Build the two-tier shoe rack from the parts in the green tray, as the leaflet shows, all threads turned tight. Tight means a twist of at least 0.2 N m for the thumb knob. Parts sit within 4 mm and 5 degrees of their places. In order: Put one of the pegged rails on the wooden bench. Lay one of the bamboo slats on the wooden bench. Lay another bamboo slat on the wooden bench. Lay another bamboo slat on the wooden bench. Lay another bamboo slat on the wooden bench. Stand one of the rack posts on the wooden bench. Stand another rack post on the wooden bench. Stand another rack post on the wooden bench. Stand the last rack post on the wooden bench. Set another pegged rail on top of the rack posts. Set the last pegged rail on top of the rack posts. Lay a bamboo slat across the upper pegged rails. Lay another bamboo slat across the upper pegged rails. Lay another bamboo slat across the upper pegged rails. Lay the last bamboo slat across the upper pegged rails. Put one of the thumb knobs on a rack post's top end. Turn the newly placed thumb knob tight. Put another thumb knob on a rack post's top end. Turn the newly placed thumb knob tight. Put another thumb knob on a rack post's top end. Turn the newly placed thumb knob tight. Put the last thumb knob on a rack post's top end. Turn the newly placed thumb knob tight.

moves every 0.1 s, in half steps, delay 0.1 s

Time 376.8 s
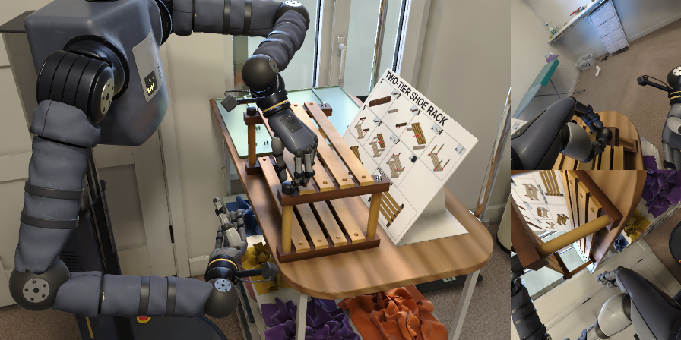C533 R484670469480444580531574560096t515488623i521606624m504606625r487607622l472604602e408658403 L516648467499600500423500564017t515469624i523437625m506437625r490460566l479461559e520597563

L499500497503384499500e493506386
L498500499504384500500e489478386
L498504499503414499500e488472416
L500510500503460499500
L499512502502516501500
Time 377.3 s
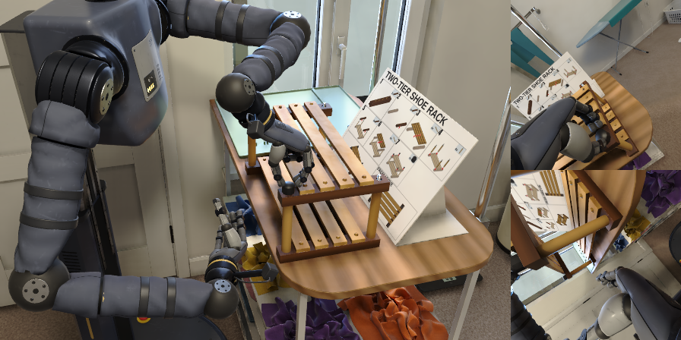C533 R484670469480444580531574560096t515488623i521606624m504606625r487607622l472604602e408657403 L516649466500600499402500479017t514469624i523437625m506437625r490460566l479461559e519596538

L500510504502568501500t501500500e513478555
L502508507502600501500e514484585
L502508505502610501500e510492601
L503508503502610501500e503492600
L501508503500610500500e497486589
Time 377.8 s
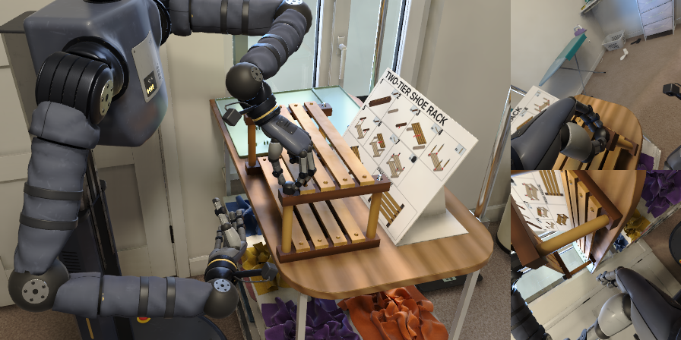C533 R483670469479444580532574560096t515488623i521606624m504606625r487607622l472604602e408658403 L516649466500600500412500548016t516468624i523437625m506437625r490460566l479461559e521592552

L500508504500602500500t499501501e495486573
L502510505500590500500e495484550
L503510503499584502500t498502501
L504510501499578502500
L506508502499572502500m500500501
